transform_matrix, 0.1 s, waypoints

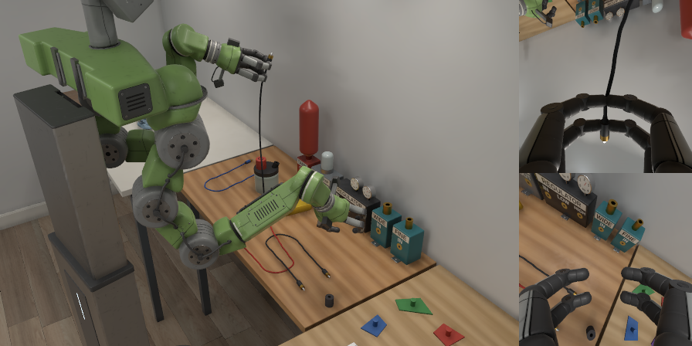R 496 -334 188, 62 -4 -79, 32 -90 29, 40, tips 18 -28 131, 18 28 131, -18 28 131, -18 -28 131. L 462 -55 585, 77 -51 -38, 55 84 0, 0, tips 19 7 129, 18 -6 130, -18 -11 129, -18 11 128. Base. Camera -417 -1100 1061, 53 68 -51, 77 -64 -5
right matrix: 0.720 0.316 0.617 0.496 0.429 -0.903 -0.038 -0.334 0.545 0.292 -0.786 0.188; gripper: 0.040; thumb: 0.018 -0.028 0.131; index: 0.018 0.028 0.131; middle: -0.018 0.028 0.131; ring: -0.018 -0.028 0.131
left matrix: -0.324 0.547 0.772 0.462 0.208 0.837 -0.506 -0.055 -0.923 -0.003 -0.385 0.585; gripper: 0.000; thumb: 0.019 0.007 0.129; index: 0.018 -0.006 0.130; middle: -0.018 -0.011 0.129; ring: -0.018 0.011 0.128
base: 0.000 0.000 0.000

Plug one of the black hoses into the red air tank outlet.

right matrix: 0.720 0.319 0.617 0.496 0.428 -0.903 -0.033 -0.334 0.547 0.288 -0.786 0.188; ring: -0.018 -0.028 0.130
left matrix: -0.327 0.547 0.771 0.462 0.212 0.837 -0.504 -0.055 -0.921 -0.001 -0.390 0.585; gripper: 0.001; thumb: 0.018 -0.014 0.111; index: 0.018 0.026 0.100; middle: -0.018 0.019 0.105; ring: -0.018 -0.019 0.104
